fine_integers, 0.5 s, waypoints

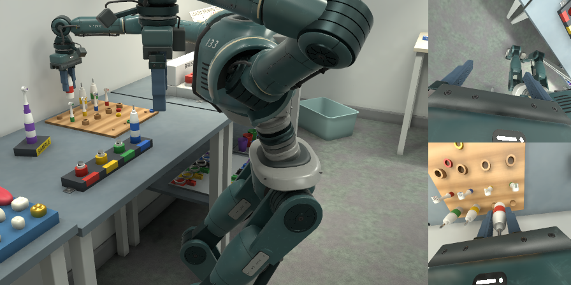R 583 -433 920, 0 -1 -100, 42 91 0, 26. L 233 345 1138, 0 0 -100, 0 -100 0, 110. Base. Camera 199 1117 1381, -7 -91 -40, -100 8 1
58330,-43319,92027,6783,30617,-66,2576,23333,34534,113796,31414,2,-2,11000,0,0,0

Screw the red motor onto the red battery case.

53544,-24721,93806,-2088,31344,-23,2143,23336,34524,113793,31414,1,1,11000,-14,-4,0
